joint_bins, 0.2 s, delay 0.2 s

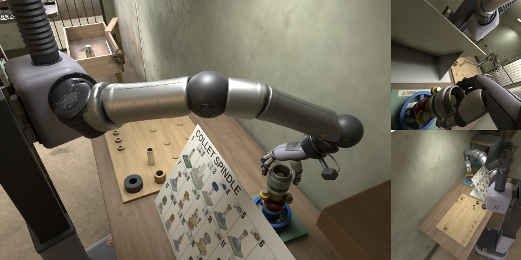R joints 120 47 -7 43 1 -102 -155, 412 -466 190, 0 1 -100, -41 91 1, 65, tips 12 0 105, 18 78 106, 3 78 105, -10 78 102. Torso joints 845. Base. Camera -54 -717 730, 48 62 -62, 79 -62 -1

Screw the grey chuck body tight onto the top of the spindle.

131 128 127 131 128 131 130 178 128 132 128 128 125 128 128 123 128 128 124 128 128 128 128 128
